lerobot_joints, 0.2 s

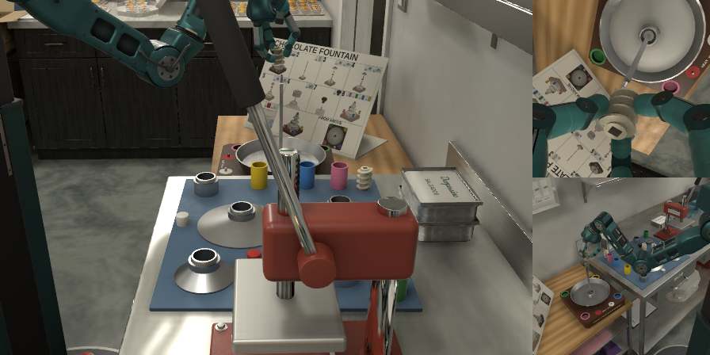R joints -60 46 101 -27 -100 -141, 399 462 1125, 11 30 -95, -97 -15 -16, 26, tips 0 -21 152, 18 10 152, -20 11 152. Torso joints 710. Base. Camera 916 -831 1458, -35 83 -43, 92 39 0
{"j1.pos": -59.6, "j2.pos": 46.3, "j3.pos": 100.6, "j4.pos": -27.0, "j5.pos": -99.9, "j6.pos": -141.1, "grip.pos": 18, "thumb_x.pos": 0.0, "thumb_y.pos": -20.8, "thumb_z.pos": 152.2, "index_x.pos": 18.2, "index_y.pos": 10.5, "index_z.pos": 152.3, "middle_x.pos": -19.8, "middle_y.pos": 11.4, "middle_z.pos": 151.9, "t1.pos": 709.6, "forward.pos": 0.0, "left.pos": 0.0, "turn_left.pos": 0.0}

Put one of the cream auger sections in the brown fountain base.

{"j1.pos": -58.8, "j2.pos": 47.1, "j3.pos": 98.9, "j4.pos": -24.1, "j5.pos": -98.1, "j6.pos": -141.7, "grip.pos": 8, "thumb_x.pos": 0.0, "thumb_y.pos": -11.9, "thumb_z.pos": 148.4, "index_x.pos": 8.3, "index_y.pos": 4.6, "index_z.pos": 147.3, "middle_x.pos": -9.9, "middle_y.pos": 4.5, "middle_z.pos": 147.0, "t1.pos": 709.5, "forward.pos": 0.1, "left.pos": 0.0, "turn_left.pos": 0.0}
